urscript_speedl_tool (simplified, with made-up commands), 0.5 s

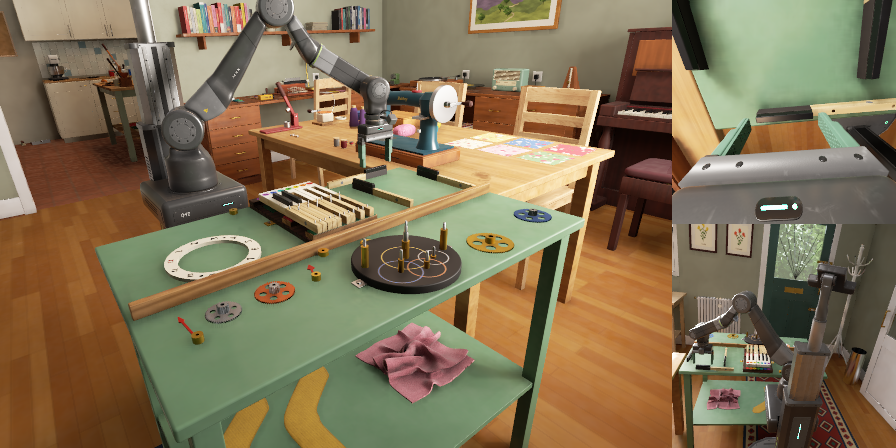R 115 355 1341, 0 100 0, -82 0 -57, 97. Base. Camera 410, -2 39 92, 100 4 0

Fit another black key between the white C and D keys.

speedl(in_tool([0.001, 0.001, 0.040, 0.00, 0.00, 0.00]), a=5)
rq_move(29)
set_base([0.000, 0.000, 0.000])
